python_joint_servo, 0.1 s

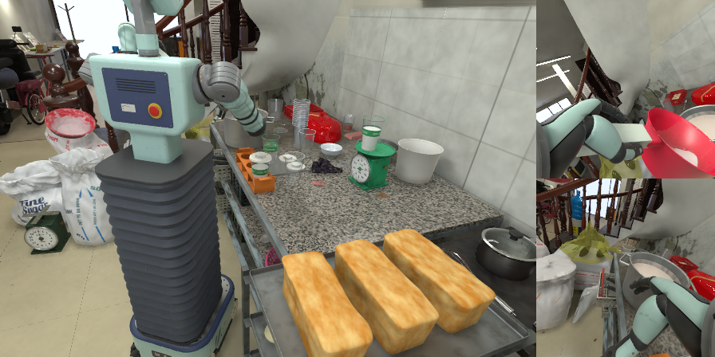R joints 43 16 -37 86 50 -76 77, 531 28 237, -6 45 -89, 100 7 -3, 81, tips 13 -22 96, 18 101 97, 3 101 98. L joints 51 21 26 112 73 -127 54, 536 304 543, 44 -28 -86, -90 -5 -44, 27, tips 13 -18 104, 18 -57 105, 4 -58 105. Torso joints 372. Base. Camera -909 -630 731, 86 22 -47, 26 -96 3
right.servo_j([0.754, 0.271, -0.652, 1.497, 0.880, -1.329, 1.351])
right.gripper.move(0.081)
right.move_thumb(0.013, -0.022, 0.096)
right.move_index(0.018, 0.101, 0.097)
right.move_middle(0.003, 0.101, 0.098)
left.servo_j([0.883, 0.366, 0.449, 1.951, 1.282, -2.223, 0.945])
left.gripper.move(0.027)
left.move_thumb(0.013, -0.018, 0.104)
left.move_index(0.018, -0.057, 0.105)
left.move_middle(0.004, -0.058, 0.105)
torso.move(0.372)
base.move(0.000, 0.000, 0.000)

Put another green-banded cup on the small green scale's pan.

right.servo_j([0.756, 0.270, -0.652, 1.492, 0.880, -1.327, 1.349])
right.move_middle(0.003, 0.101, 0.099)
left.servo_j([0.883, 0.365, 0.451, 1.948, 1.280, -2.218, 0.941])
left.gripper.move(0.012)
left.move_thumb(0.014, -0.037, 0.100)
left.move_index(0.017, -0.045, 0.102)
left.move_middle(0.004, -0.051, 0.103)
base.move(0.012, -0.014, 0.087)
